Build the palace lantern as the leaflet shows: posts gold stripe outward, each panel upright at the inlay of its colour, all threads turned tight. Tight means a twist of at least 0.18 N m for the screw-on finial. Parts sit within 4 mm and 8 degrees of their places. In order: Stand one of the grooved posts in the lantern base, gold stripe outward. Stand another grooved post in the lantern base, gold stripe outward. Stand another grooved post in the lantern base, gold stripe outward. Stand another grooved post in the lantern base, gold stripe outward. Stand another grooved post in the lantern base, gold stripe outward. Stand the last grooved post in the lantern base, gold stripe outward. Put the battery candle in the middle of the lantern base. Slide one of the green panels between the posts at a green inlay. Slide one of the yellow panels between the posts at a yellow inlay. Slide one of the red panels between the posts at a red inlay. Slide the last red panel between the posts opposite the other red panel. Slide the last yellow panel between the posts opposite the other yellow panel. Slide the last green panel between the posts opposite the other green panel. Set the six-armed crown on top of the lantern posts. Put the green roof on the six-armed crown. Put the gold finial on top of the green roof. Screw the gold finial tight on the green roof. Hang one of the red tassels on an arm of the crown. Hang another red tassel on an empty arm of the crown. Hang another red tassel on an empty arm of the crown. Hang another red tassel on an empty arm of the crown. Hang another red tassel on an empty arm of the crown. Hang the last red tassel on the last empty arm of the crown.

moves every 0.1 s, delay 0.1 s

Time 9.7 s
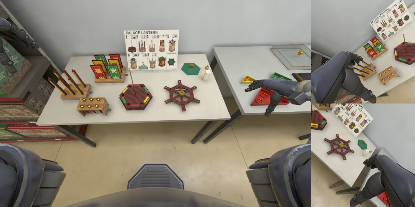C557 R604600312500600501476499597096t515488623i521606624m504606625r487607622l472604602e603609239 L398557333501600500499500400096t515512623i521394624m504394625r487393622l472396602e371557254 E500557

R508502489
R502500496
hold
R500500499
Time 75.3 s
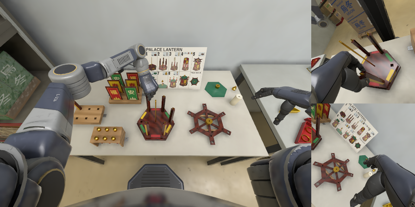C557 R607602308499600501476499597096t515488623i521606624m504606625r487607622l472604602e601609237 L489637348501600499451501587007t515469624i516440625m507455563r490458556l478459551e433571316 E500557

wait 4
Lt502487496i502511496r500499499
Lt501496499i501504499
Lt500501500i500499500r500501500
Lt500502500i500498500r500501500
Lt500503500i500497500
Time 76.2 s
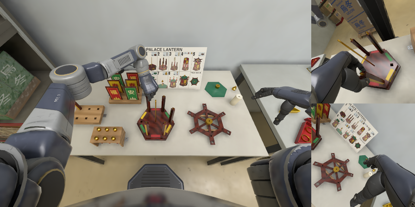C557 R607602308499600501476499597096t515488623i521606624m504606625r487607622l472604602e601609237 L489638348501600499451501587009t515471624i516437625m507455563r490459556l478459551e433571316 E500557

Lt500504500i500496500
Lt500506500i499493500m500502503r500501502l500500503
Lm500502507r500501506l500501503
Lm499502508r500501505l501502506
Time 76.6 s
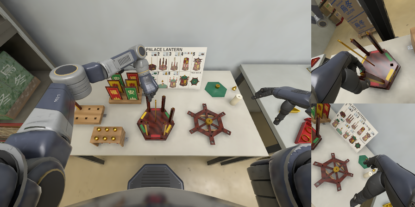C557 R607602308499600501476499597096t515488623i521606624m504606625r487607622l472604602e601609237 L489638349501600499451501587017t515476624i515431625m507457566r490460559l478459553e433571316 E500557

Lm499500506l501502504
L499498499m499499504r500500502l500500503
L499487499m500500502r500500502l500500502
L498475499500499500500m500500502r500500502
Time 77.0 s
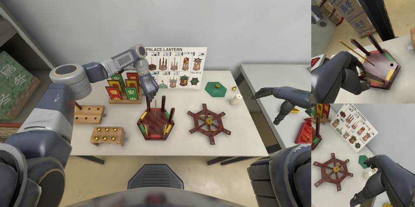C557 R607602308499600501476499597096t515488623i521606624m504606625r487607622l472604602e601609237 L489635349501600499451501587019t515477624i515429625m506457572r490460563l478460558e433570316 E500557

L497468498500495500500m500499502r500500502
L494467498500491500500r500500502l500500501e483485499
L481470500500487500500m500499501r500500502e472486494
L470475500500484500500e463488489
